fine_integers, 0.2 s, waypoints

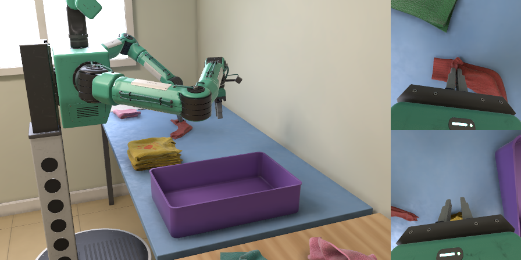R 575 -212 211, 8 0 -100, -18 -98 -2, 23. L 567 324 21, 14 5 -99, 21 -98 -2, 3. Base. Camera -57 -1732 740, 31 89 -34, 94 -33 -2
57520,-21212,21062,-31153,2858,-1255,2315,56736,32426,2085,-30849,-3223,-2253,315,0,0,0

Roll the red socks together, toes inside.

57553,-21314,21109,-31167,2946,-1229,2315,57079,31731,3963,-28989,-2829,-1718,0,-1,-3,0
